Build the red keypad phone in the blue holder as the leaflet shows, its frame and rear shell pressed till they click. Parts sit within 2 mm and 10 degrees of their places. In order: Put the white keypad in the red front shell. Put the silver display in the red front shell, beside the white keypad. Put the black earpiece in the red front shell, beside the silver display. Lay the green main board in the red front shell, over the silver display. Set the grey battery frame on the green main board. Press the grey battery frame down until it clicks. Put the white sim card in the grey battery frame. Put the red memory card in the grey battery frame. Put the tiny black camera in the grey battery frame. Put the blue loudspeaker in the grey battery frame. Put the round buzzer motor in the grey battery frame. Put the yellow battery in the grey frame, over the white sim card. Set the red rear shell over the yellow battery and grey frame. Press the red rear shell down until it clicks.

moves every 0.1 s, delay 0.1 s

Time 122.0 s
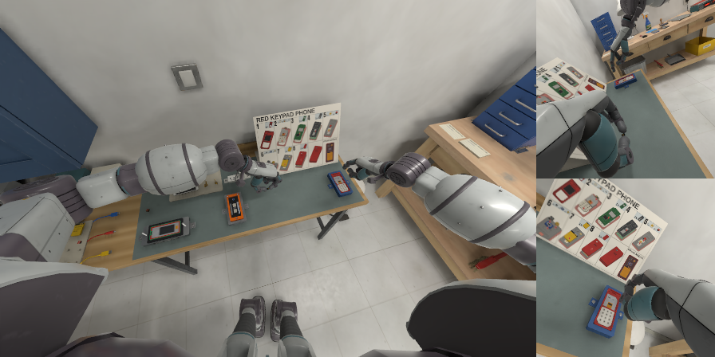C556 R596665358500600500485500599000t544596617i540636649m507550580e659592235 L498665346506599487409500458000t524457633i527427635m509445588e369598294 E502556

B508473492
B507475493
B507477493
B506479493
B506481494
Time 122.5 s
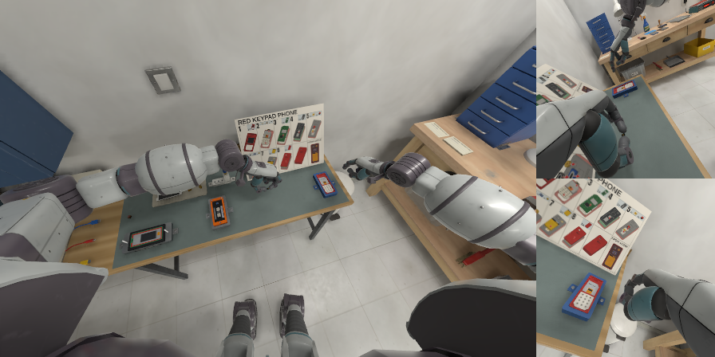C556 R596665358500600500485500599000t544596617i540636649m507550580e659592235 L498665346506599487409500458000t524457633i527427635m509445588e369598294 E502556

B505484495
B504486496
B503489497
B502491497
B502494498
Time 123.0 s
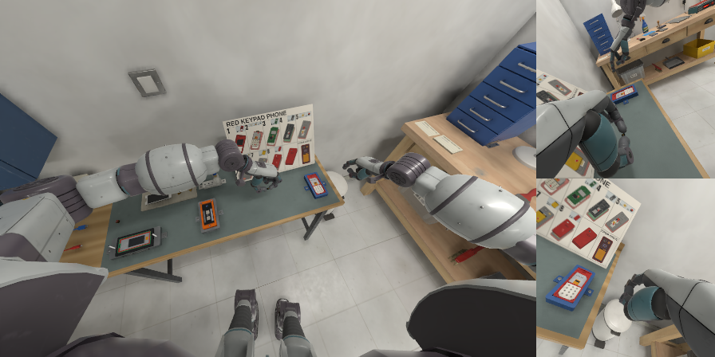C556 R596665358500600500485500599000t544596617i540636649m507550580e659592235 L498665346506599487409500458000t524457633i527427635m509445588e369598294 E502556

B501496499
hold
hold
hold
hold
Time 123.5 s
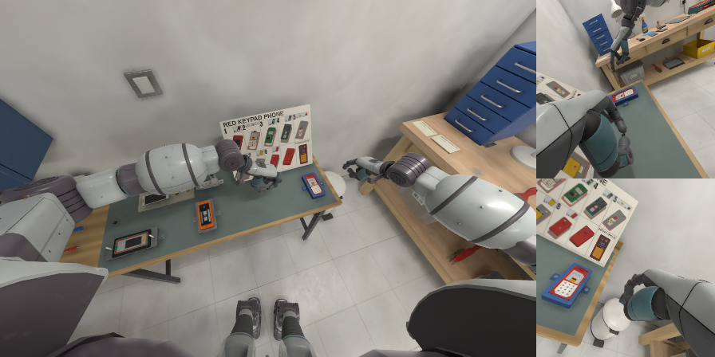C556 R596665358500600500485500599000t544596617i540636649m507550580e659592235 L498665346506599487409500458000t524457633i527427635m509445588e369598294 E502556

hold
L507501504
L514503508
L526505514
L534506519
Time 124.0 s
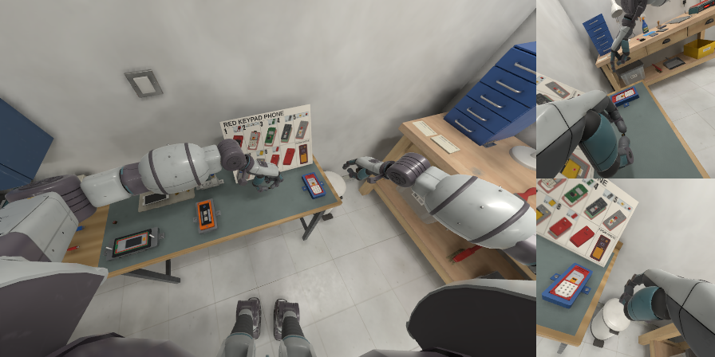C556 R596665358500600500485500599000t544596617i540636649m507550580e659592235 L500665348506599487409500458000t524457633i527427635m509445588e371599296 E502556

L543507523
L548508526
L550509527
L550509528e551508526
L550509528e552505524
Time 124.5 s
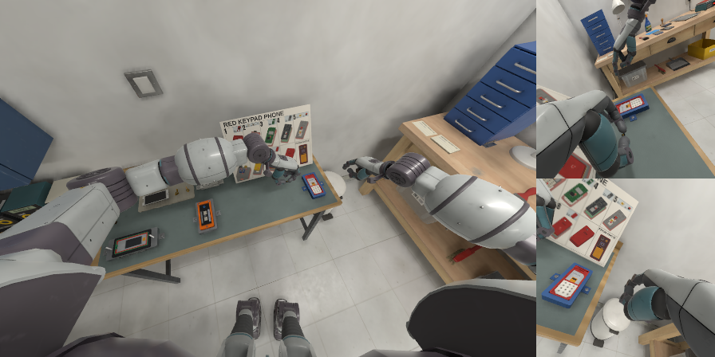C556 R596665358500600500485500599000t544596617i540636649m507550580e659592235 L521669359506599487409499458000t524457633i527427635m509445588e392606308 E502556

L550509528e553504521
L547509526
L542510523
L531515517
L520519511
